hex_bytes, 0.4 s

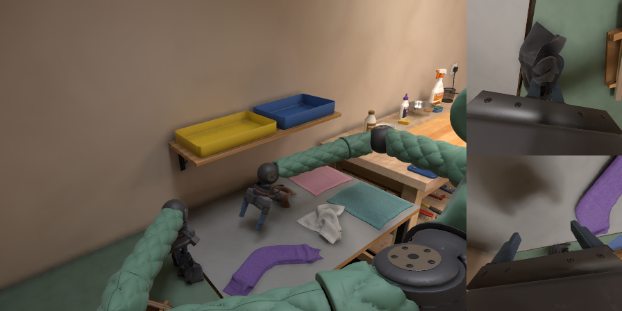R 18 778 1002, -40 88 -26, 55 0 -84, 100. L -236 800 826, -2 100 -1, -80 -2 -60, 13. Camera 856, -3 43 90, 100 6 0

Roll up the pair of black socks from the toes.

8047FF7FE8018008011688107237A2B697FE806EED
